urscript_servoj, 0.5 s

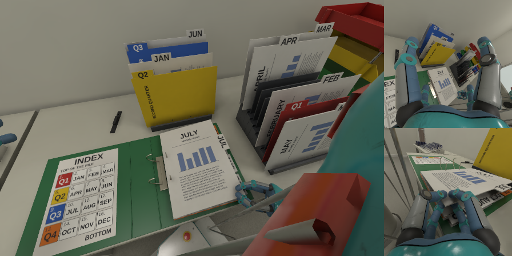R joints -30 4 4 52 132 -73 -30, 136 -228 765, 82 56 -11, 40 -69 -60, 10, tips 0 -11 121, 10 0 123, 0 12 122, -10 0 122. L joints 23 43 -41 101 -63 30 -72, 450 90 1075, 31 -93 -18, 6 -17 98, 126, tips 0 73 123, 73 0 123, 0 -73 123, -73 0 123. Torso joints 628. Base. Head -40 52. Camera 133 -48 1215, 47 -40 -79, -64 -77 0
servoj([-0.5248, 0.0695, 0.0681, 0.8997, 2.3095, -1.2741, -0.5308]) # right
rq_move(235) # right
set_thumb([0.000, -0.011, 0.121]) # right
set_index([0.010, 0.000, 0.123]) # right
set_middle([0.000, 0.012, 0.122]) # right
set_ring([-0.010, 0.000, 0.122]) # right
servoj([0.3996, 0.7525, -0.7099, 1.7691, -1.1011, 0.5197, -1.2588]) # left
rq_move(0) # left
set_thumb([0.000, 0.073, 0.123]) # left
set_index([0.073, 0.000, 0.123]) # left
set_middle([0.000, -0.073, 0.123]) # left
set_ring([-0.073, 0.000, 0.123]) # left
set_torso([0.628])
set_base([0.000, 0.000, 0.0000])
set_head([-0.6982, 0.9065])

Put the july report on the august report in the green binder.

servoj([-0.5441, 0.0839, 0.0808, 0.8747, 2.3154, -1.3202, -0.5475]) # right
rq_move(237) # right
set_ring([-0.011, 0.000, 0.122]) # right
